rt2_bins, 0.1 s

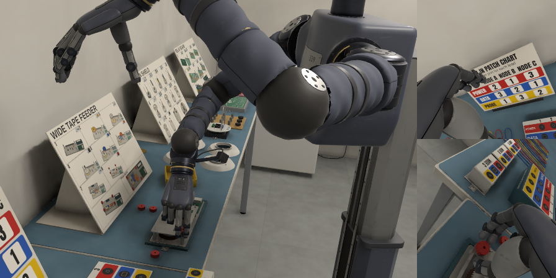R 382 -9 52, 0 -1 -100, 15 99 -1, 26, tips 15 26 124, 23 67 125, 6 67 125, -10 41 65, -22 39 59. L 560 253 503, 0 0 -100, -100 0 0, 96, tips 15 12 123, 21 -106 124, 4 -106 125, -13 -107 122, -28 -104 102. Base. Camera 475 1068 699, -12 -93 -35, -99 10 7

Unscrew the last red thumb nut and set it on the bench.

0 128 128 128 128 128 90 187 128 128 128 128 128 128 128 128 128 128 127 128 128 128 128 128 128 128 128 128 128 0 128 128 128 128 128 128 128 128 128 128 128 128 128 128 128 128 128 128
